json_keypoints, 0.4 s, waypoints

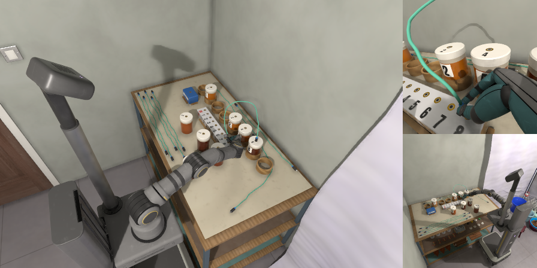R 644 324 83, -18 77 -61, 98 17 -7, 0, tips 13 28 105, 14 43 105, 5 38 53. Base. Camera 58 -501 1187, 30 61 -73, 90 -43 0
{"arm": {"points": [665.9, 231.4, 156.1, 634.2, 322.2, 83.6, 653.9, 325.7, 82.1], "thumb": [12.6, 28.0, 104.6], "index": [14.5, 42.9, 104.7], "middle": [5.2, 37.6, 53.0]}, "base": [0.0, 0.0, 0.000]}

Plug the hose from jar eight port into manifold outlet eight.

{"arm": {"points": [666.2, 231.1, 154.4, 629.4, 321.3, 82.8, 658.1, 326.4, 80.5], "thumb": [12.4, 20.9, 104.5], "index": [12.1, 58.2, 105.8], "middle": [5.2, 35.6, 58.0]}, "base": [0.1, 0.0, 0.000]}
